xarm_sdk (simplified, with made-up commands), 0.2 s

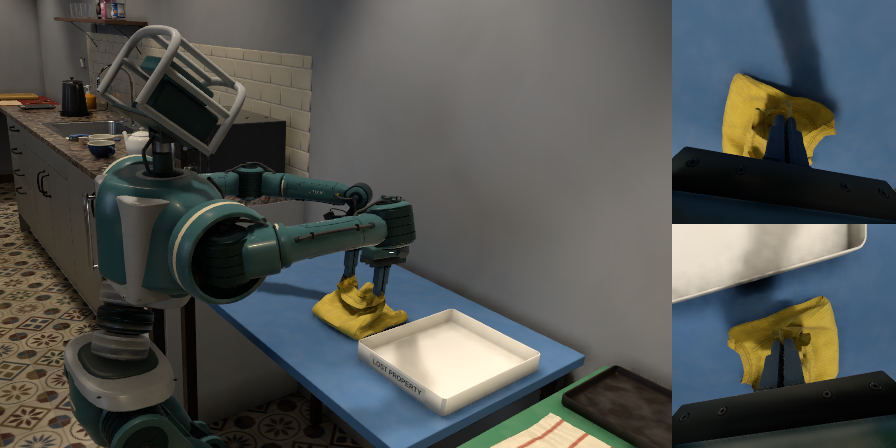R 530 -99 905, -7 0 -100, -100 2 7, 3. L 538 30 905, -7 0 -100, 99 8 -7, 2. Base. Camera -388 -1090 1507, 58 75 -31, 80 -60 5
right.set_servo_cartesian([530.3, -99.1, 905.4, 176.1, 0.1, -91.0])
right.set_gripper_position(26)
left.set_servo_cartesian([538.0, 29.6, 905.0, -176.0, -0.6, 94.6])
left.set_gripper_position(17)
base.move(0.0, 0.0, 0.0)

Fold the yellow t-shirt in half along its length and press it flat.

right.set_servo_cartesian([530.2, -99.1, 905.7, 176.0, 0.1, -91.0])
right.set_gripper_position(11)
left.set_servo_cartesian([537.9, 29.7, 905.2, -176.1, -0.6, 94.6])
left.set_gripper_position(13)
base.move(0.0, -0.1, 0.0)
